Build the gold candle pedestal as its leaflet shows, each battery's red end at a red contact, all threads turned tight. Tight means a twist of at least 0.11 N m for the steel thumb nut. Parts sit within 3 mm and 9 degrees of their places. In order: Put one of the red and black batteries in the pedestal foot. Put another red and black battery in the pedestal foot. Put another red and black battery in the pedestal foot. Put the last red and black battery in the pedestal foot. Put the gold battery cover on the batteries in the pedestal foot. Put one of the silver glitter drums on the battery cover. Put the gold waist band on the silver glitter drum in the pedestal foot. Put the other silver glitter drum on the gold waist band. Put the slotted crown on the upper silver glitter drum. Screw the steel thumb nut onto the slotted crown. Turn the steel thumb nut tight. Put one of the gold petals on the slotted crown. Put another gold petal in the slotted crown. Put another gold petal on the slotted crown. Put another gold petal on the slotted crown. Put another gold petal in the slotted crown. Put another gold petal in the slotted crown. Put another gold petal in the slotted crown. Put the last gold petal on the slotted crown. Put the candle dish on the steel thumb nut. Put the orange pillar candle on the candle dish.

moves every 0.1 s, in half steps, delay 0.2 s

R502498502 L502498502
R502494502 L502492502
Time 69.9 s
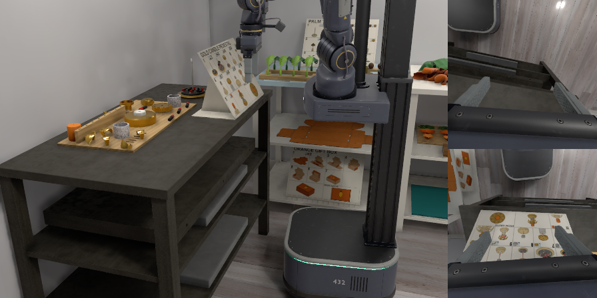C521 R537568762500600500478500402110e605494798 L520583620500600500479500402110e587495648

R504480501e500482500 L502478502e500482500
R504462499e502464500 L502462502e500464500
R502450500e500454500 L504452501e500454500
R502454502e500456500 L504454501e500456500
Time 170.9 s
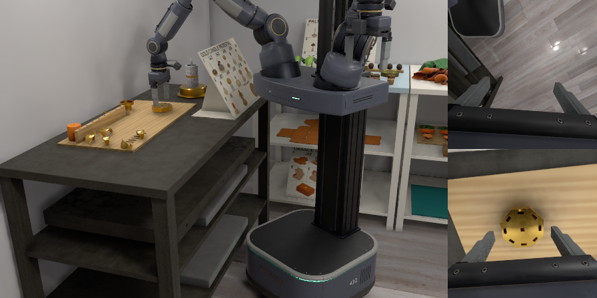C521 R431635745500600500469500405097e478514726 L594567578500600500554500416110e627482644

R502516499
R502504501
hold
R501498502500500500473
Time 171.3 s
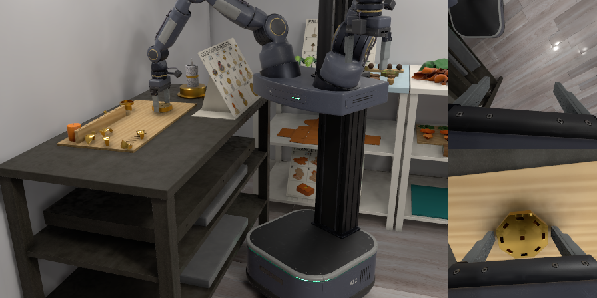C521 R432641745500600500469500405097e474519727 L594567578500600500554500416110e627482644

hold
hold
hold
hold
hold
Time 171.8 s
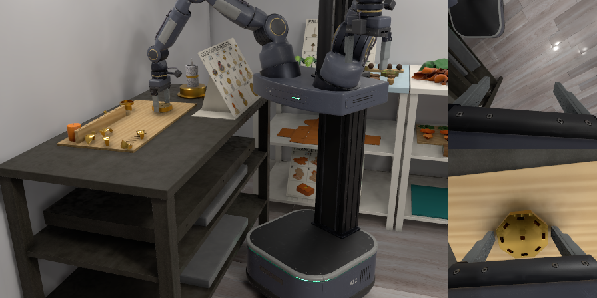C521 R431641745500600500469500405096e474519727 L594567578500600500554500416110e627482644

hold
hold
R502490501
R503480503e508488493
R506462513500502500500
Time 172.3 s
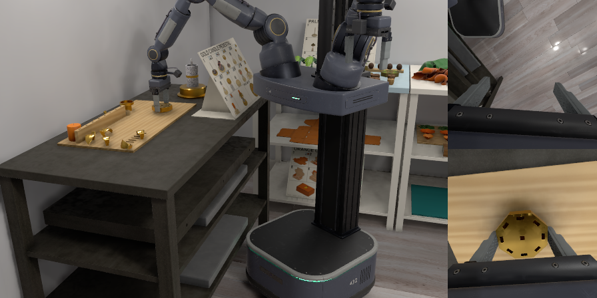C521 R431641745500600500469500405079e474519727 L594567578500600500554500416110e627482644

R512448528500504500500
R519432551500506500500
R527424567500508500500
R534420584500510500500
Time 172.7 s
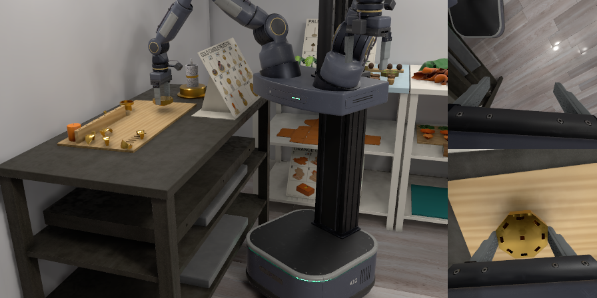C521 R433632749500600500467500405079e477514727 L594567578500600500554500416110e627482644

R538422593500512500500
R541422601500512500500
R540424599500512500500
R540420599500514500500
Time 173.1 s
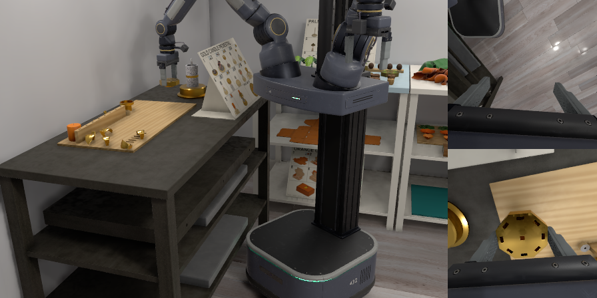C521 R440616767500600500460500408079e485503737 L594567578500600500554500416110e627482644

R540422597499512498500e538470537
R540426597499512498500e533478534
R538432599500512500500
R541450601500512500500
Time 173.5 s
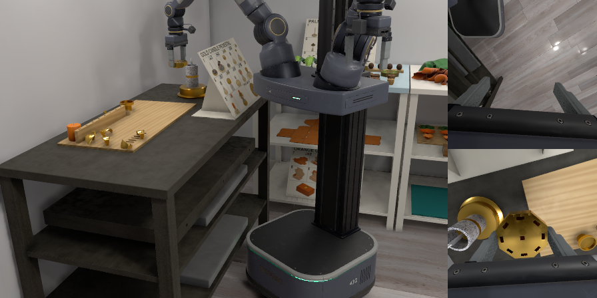C521 R448600787500600499452499412079e495494746 L594567578500600500554500416110e627482644

R540474599502512499500
R535502590502512499500
R529520575500510500500
R523524556500508500500
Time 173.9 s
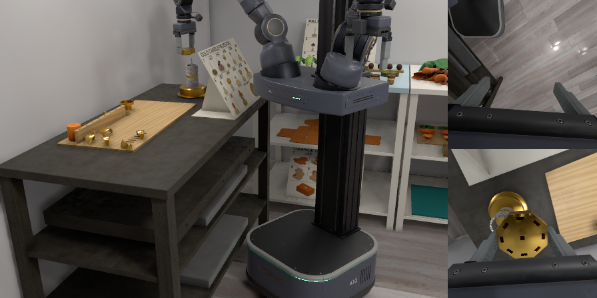C521 R457592810500600500444500417079e497494756 L594567578500600500554500416110e627482644

R515520537
R510510518
hold
hold
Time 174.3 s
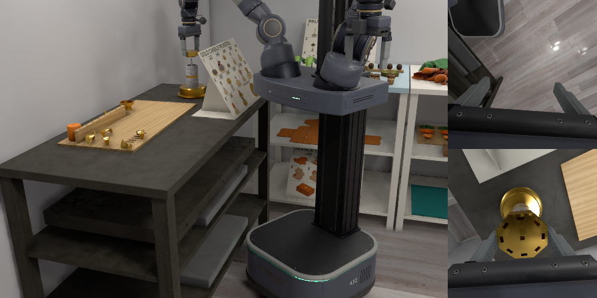C521 R460597818500600499441500419079e494497760 L594567578500600500554500416110e627482644

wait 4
R501498498
hold
R502498499
hold
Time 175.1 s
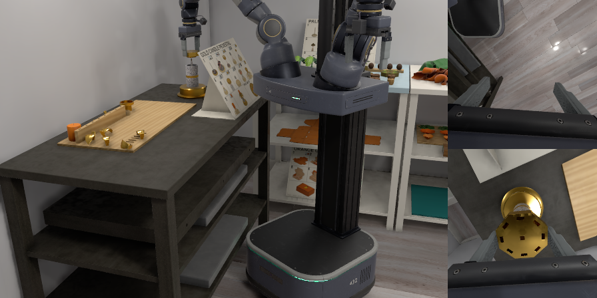C521 R460597818500600500441500419079e493498760 L594567578500600500554500416110e627482644

hold
R502500499
R502502501
R502512501
R502520501
R502530499
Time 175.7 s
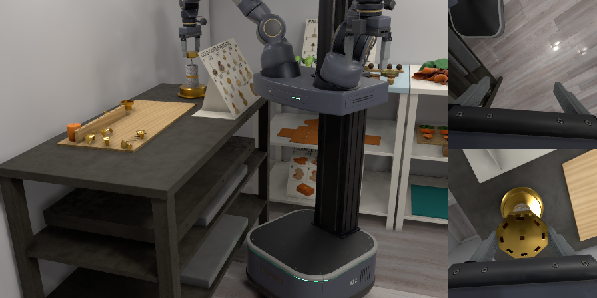C521 R460598818500600500441500419079e493498760 L594567578500600500554500416110e627482644

R502536499501500502500
R502536499
R502530501
R502518499
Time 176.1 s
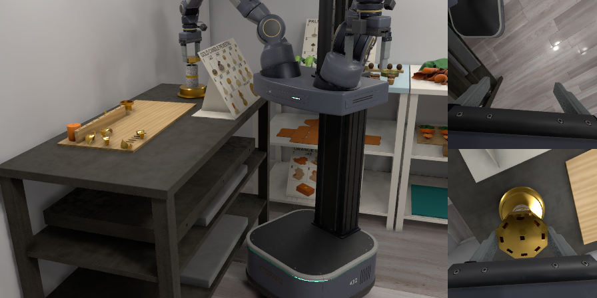C521 R460605818500600500441500419079e491500761 L594567578500600500554500416110e627482644

R502510499
hold
hold
hold
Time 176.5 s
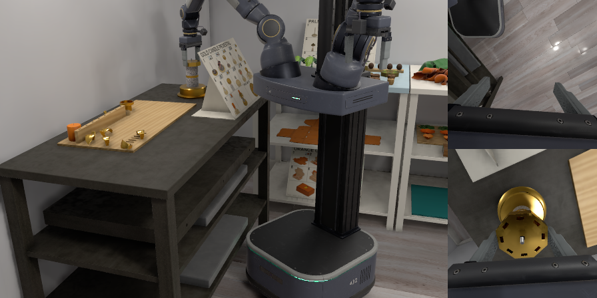C521 R460608818500600500441500419079e488503762 L594567578500600500554500416110e627482644

R502500499500500500514
hold
hold
hold
R502494501
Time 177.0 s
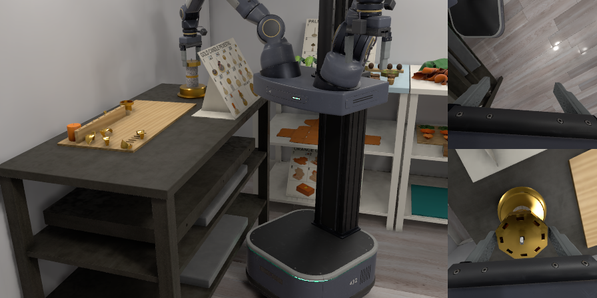C521 R460609818500600500441500419093e488503762 L594567578500600500554500416110e627482644

R502484501
R502468499501498502500e510486491
R501450498500492500500
R492444486500482500500
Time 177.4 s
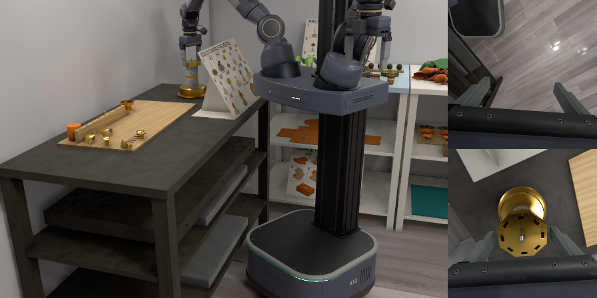C521 R460605818499600500441500419093e490501761 L594567578500600500554500416110e627482644

R479446473500474500500
R465464452500466500500
R450488431500460500500
R437512415500456500460
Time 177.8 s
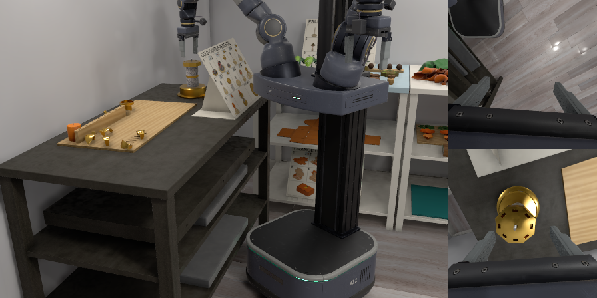C521 R457596814499600500453500412093e494497759 L594567578500600500554500416110e627482644

R430526406500456500460
R427534403500456500460
R426536399500456500500
R426536399500456500460e463532459
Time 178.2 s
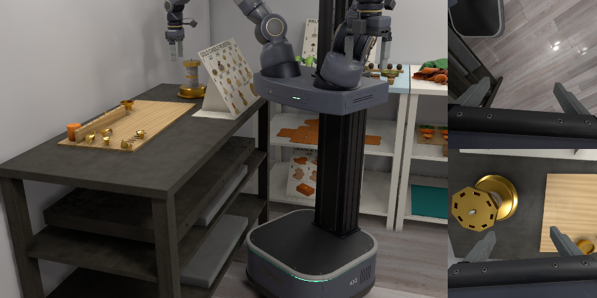C521 R441600794500600500486500401087e491497752 L594567578500600500554500416110e627482644

R427534403500456500471e463534459
R426534399498456501500e461538460
R426534399499456502500e461542462
R426538401499456502500
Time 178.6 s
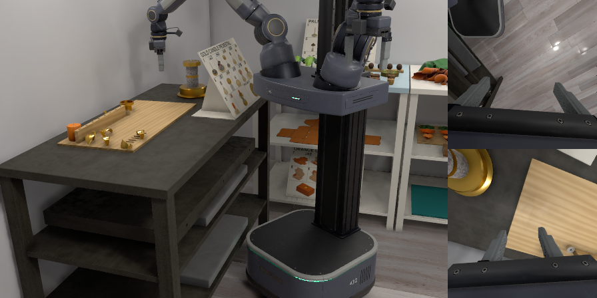C521 R427607776500600500515500401053e485503746 L594567578500600500554500416110e627482644

R427540405501456502500
R431544408500456500500
R432554406500454500500
R437558417501458502500
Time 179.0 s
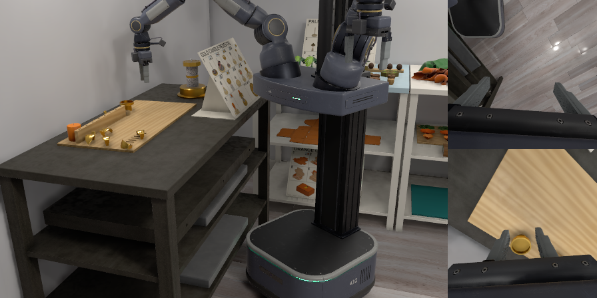C521 R412615755500600500545500411043e477513738 L594567578500600500554500416110e627482644

R448554430499464502500
R459544446498472501500
R470530463500480500500
R483516480501488502500
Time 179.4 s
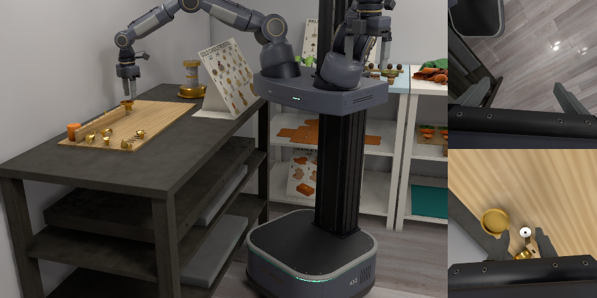C521 R399627738500600500569500427043e469528732 L594567578500600500554500416110e627482644

R496506493
R500500500
hold
hold
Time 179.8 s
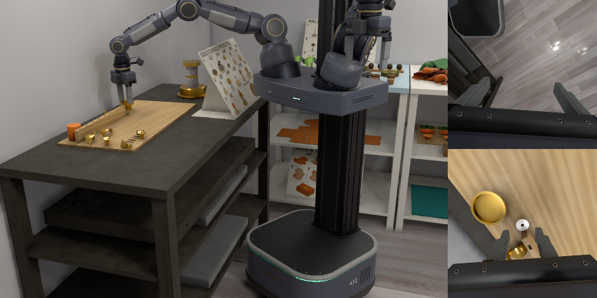C521 R396630734500600500574500433043e466536730 L594567578500600500554500416110e627482644

hold
hold
R501496502
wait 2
R502498501
hold
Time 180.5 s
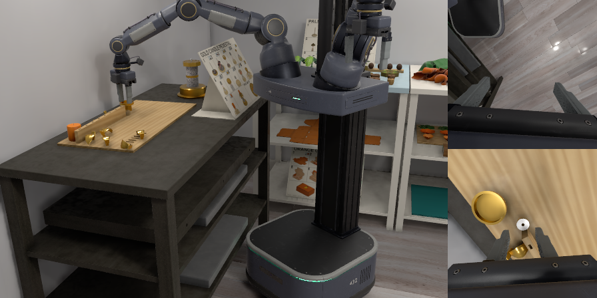C521 R396630734500600500574500433043e466536731 L594567578500600500554500416110e627482644

R502500501
R502512501
R504528501
R504544501
R502550501
R502544501
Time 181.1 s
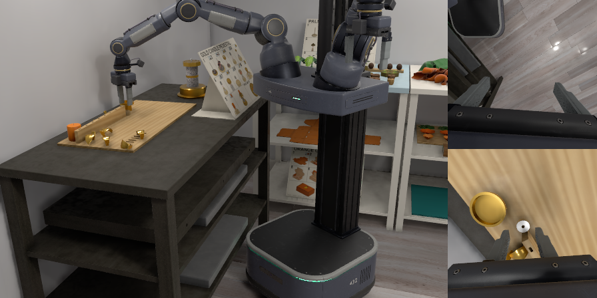C521 R396633734500600500574500433043e466537731 L594567578500600500554500416110e627482644

R502532501
hold
R502504501
hold
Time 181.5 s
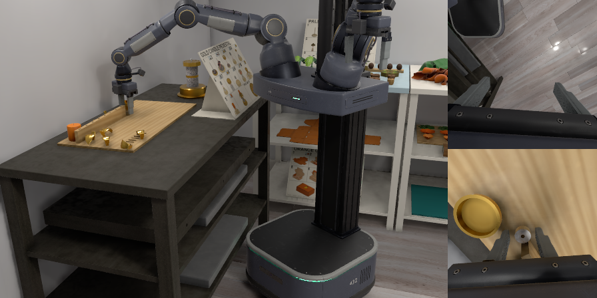C521 R396642734500600500574500433043e464543731 L594567578500600500554500416110e627482644

R502498499500500500474
hold
hold
hold
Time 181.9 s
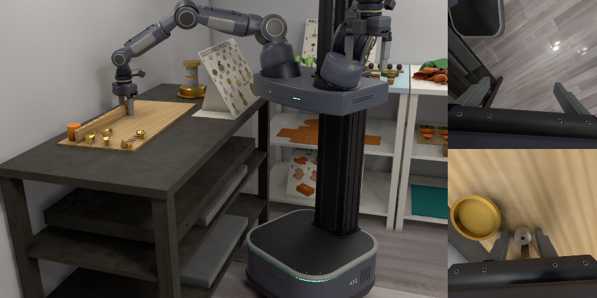C521 R396642734500600500574500433043e464543731 L594567578500600500554500416110e627482644

hold
hold
hold
hold
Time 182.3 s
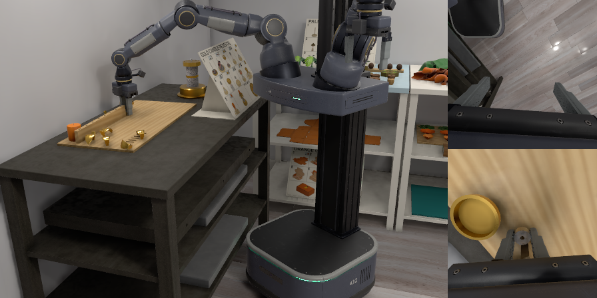C521 R396642734500600500574500433026e464543731 L594567578500600500554500416110e627482644

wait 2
R502488501
R502476501e503488491
R503456503500498500500
R506438507500496500500
R517422522500494500500
R530418537500490500500
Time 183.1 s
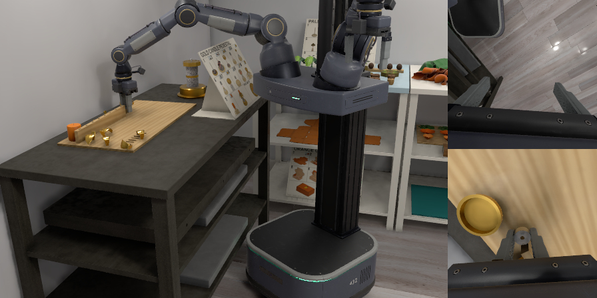C521 R397638734500600500574500433026e465540730 L594567578500600500554500416110e627482644

R548424561500488500500
R562432580500486500500
R569444590499488498500
R573448595499486498500
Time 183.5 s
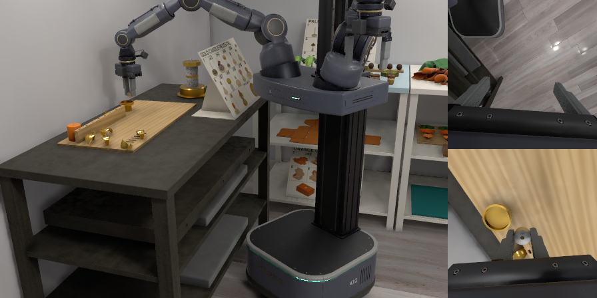C521 R402622742499600500578501438026e470524734 L594567578500600500554500416110e627482644

R576450598500486500500
R578448598500486500500
R578448598500486500500e554446546
R576450598500486500500
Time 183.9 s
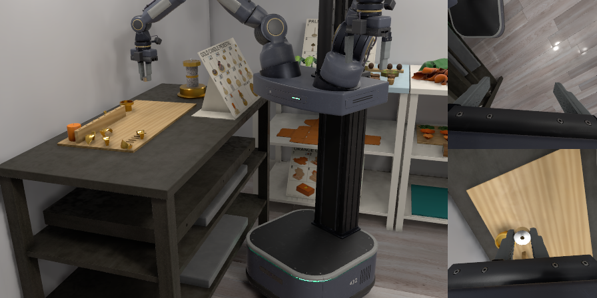C521 R416611761499600500584501446026e480509745 L594567578500600500554500416110e627482644

R576450600501486498500
R573450597501488498500
R575450596500488500500
R576456598500486500500
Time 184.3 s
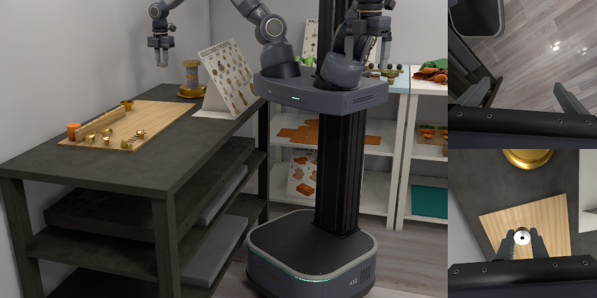C521 R432601782499600500589500455026e492498755 L594567578500600500554500416110e627482644

R576472598500486500500
R572492593500486500500
R565512583500488500500
R554526569500490500500
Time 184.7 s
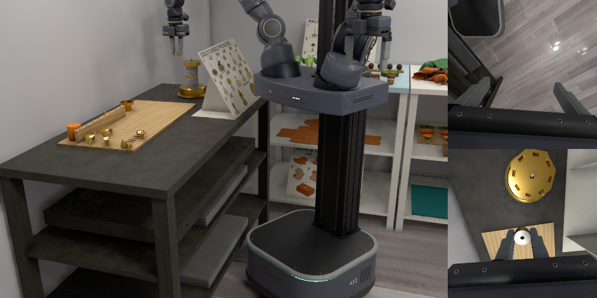C521 R447593802500600500593500464026e502493763 L594567578500600500554500416110e627482644

R540528551502492499500
R527522534
R513510515500498500500
hold
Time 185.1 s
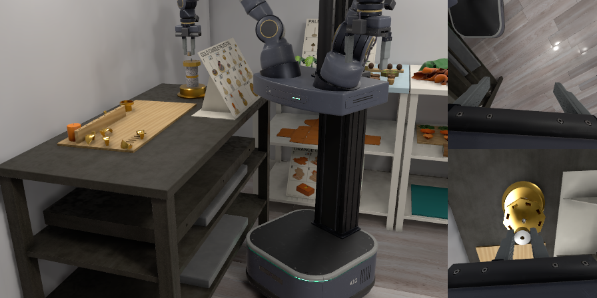C521 R459597816500600500596500471026e502494769 L594567578500600500554500416110e627482644

hold
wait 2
R500500500
R500502500
R502504499
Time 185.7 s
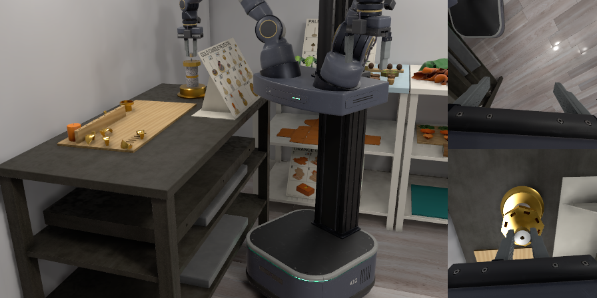C521 R460599818500600500596500472026e501495770 L594567578500600500554500416110e627482644

R502504499
hold
hold
hold
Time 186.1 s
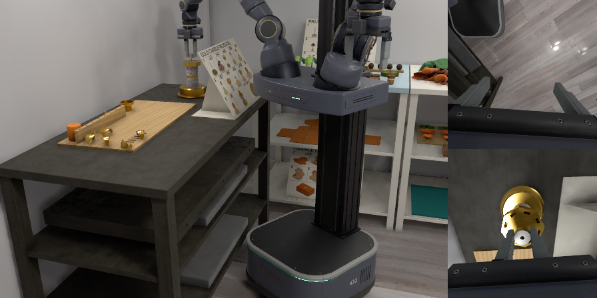C521 R460600818500600500596500472026e501495770 L594567578500600500554500416110e627482644

R502500499
R502504499
R502508499
R502510499
R502510499
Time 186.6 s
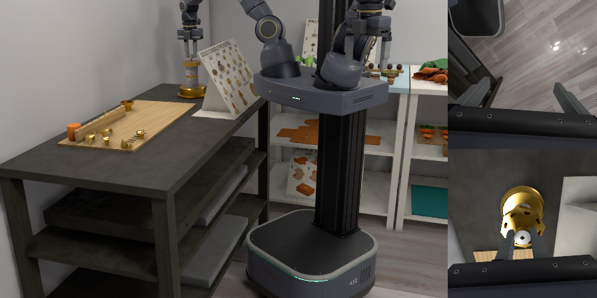C521 R460600818500600500596500472026e501496770 L594567578500600500554500416110e627482644

R502508499
R502506501
R502502499
hold
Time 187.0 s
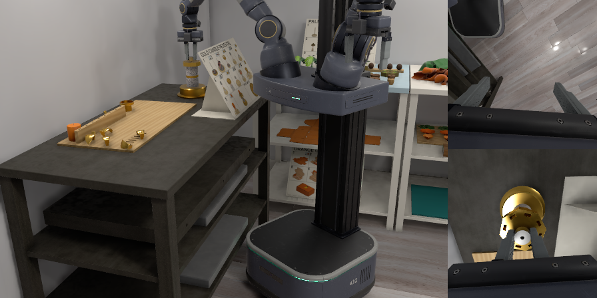C521 R460603818500600500596500472026e500496770 L594567578500600500554500416110e627482644

hold
R502502499500544500500
R502502499500586500500e482506482
R502502499500606500500
R502502499500610500500
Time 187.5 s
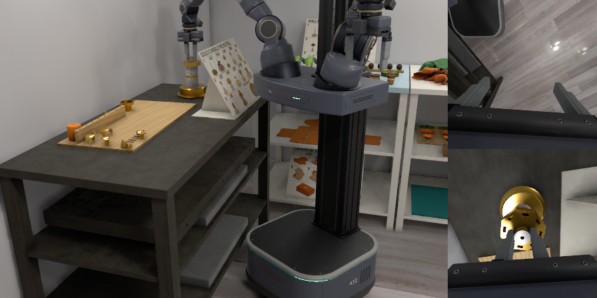C521 R460603818500600500589500454026e499497770 L594567578500600500554500416110e627482644

R502502499498610501500
R502502499498612501500
R502502499500612500500
R502502499499610498500e472514475
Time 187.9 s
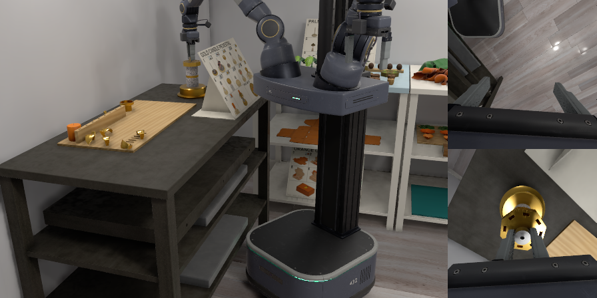C521 R460603818499600500530500405026e496498766 L594567578500600500554500416110e627482644

R502502499498610499500
R502502499498610501500
R502502499500610500500
R502502499500608500500e472522475
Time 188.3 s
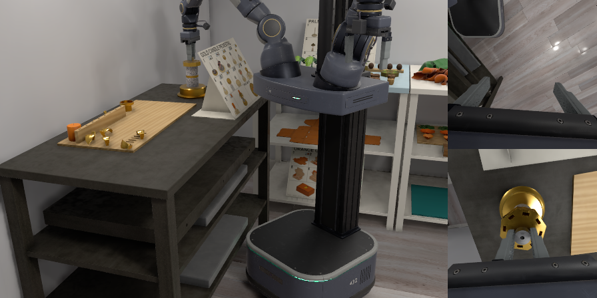C521 R460603818500600500454500411026e491500761 L594567578500600500554500416110e627482644

R502502499498612501500
R502502499498612501500
R502502499498610501500
R502502499498612501500e468530476
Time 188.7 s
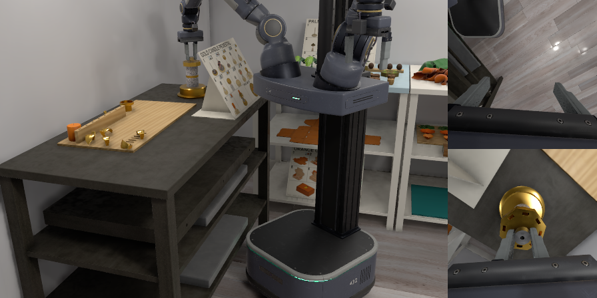C521 R460603818499600500405500469026e486504756 L594567578500600500554500416110e627482644

R502502499498610501500
R502502499500608500500
R502502499499612498500
R502502499498610501500e473536481
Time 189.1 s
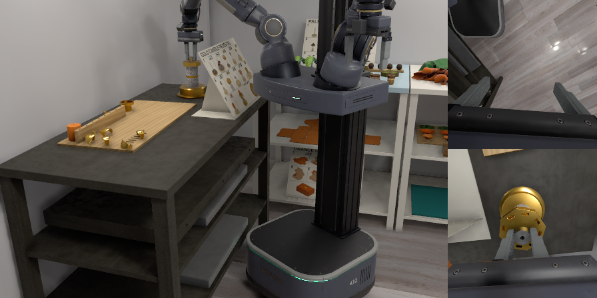C521 R460603818499600500411499546026e480509752 L594567578500600500554500416110e627482644

R502502499500610500500
R502502499499610498500
R502502499499608498500
R502502499500612500500e477536486
